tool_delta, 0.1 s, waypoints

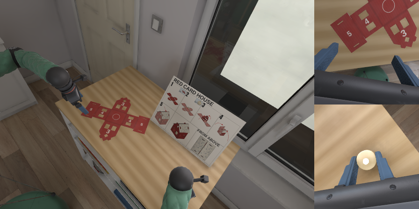R 238 827 227, 34 93 13, 34 0 -94, 35. L -295 729 590, 27 95 14, 47 0 -88, 110. Camera 864, 10 76 65, 99 -12 0

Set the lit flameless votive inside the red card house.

R484434466506500486495 L500500500
